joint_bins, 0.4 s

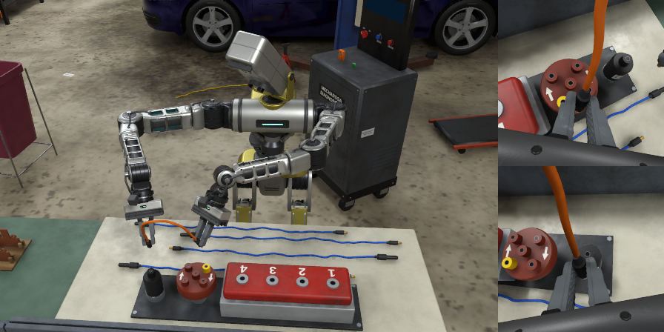R joints 99 73 -100 97 86 -52 12, 548 -366 214, 58 16 -80, 26 -97 -1, 15. L joints 95 -14 -95 57 76 -59 40, 543 -208 219, 46 -35 -82, -60 -80 0, 15. Torso joints 403. Base. Camera 1490 17 1185, -81 -6 -58, -6 100 -2

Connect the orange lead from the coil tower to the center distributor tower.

115 118 126 112 127 147 123 1 113 119 124 102 120 146 117 0 128 128 128 128
